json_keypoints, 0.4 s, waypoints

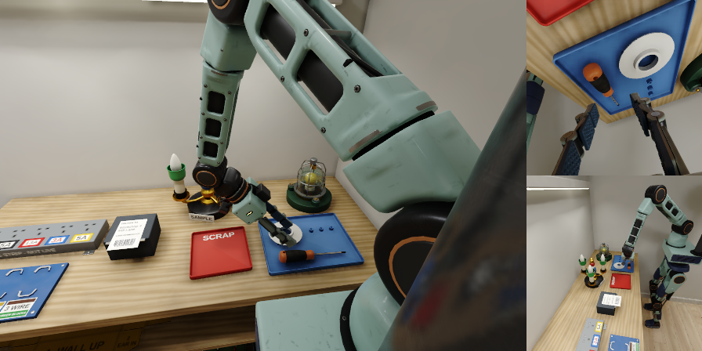R 405 42 101, -2 -68 -74, 99 -9 6, 55. Base. Camera -87 187 580, 85 -13 -51, -14 -99 2
{"arm": {"points": [406.7, 123.2, 189.5, 367.4, 45.4, 98.9, 442.2, 39.0, 103.2]}, "base": [0.0, 0.0, 0.000]}

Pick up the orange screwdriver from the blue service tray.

{"arm": {"points": [383.8, 145.5, 171.6, 348.9, 60.3, 86.0, 424.1, 61.4, 87.2]}}
